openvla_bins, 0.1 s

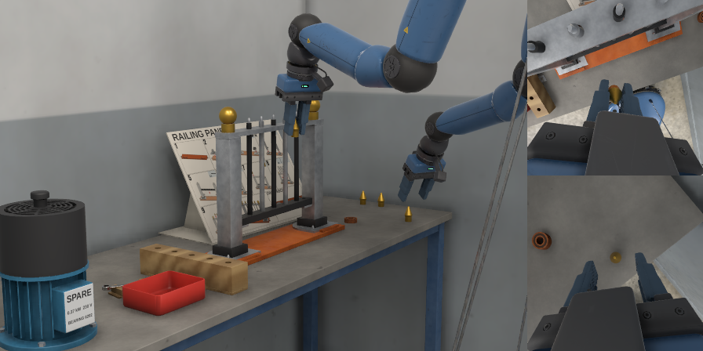R 402 50 2098, -19 78 60, 92 -8 39, 56. L 70 -107 1765, -10 91 39, 92 -7 39, 19. Base. Camera 483, -1 -99 -17

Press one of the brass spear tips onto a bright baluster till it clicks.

128 128 128 128 128 128 151 117 115 132 128 128 128 0 128 128 128
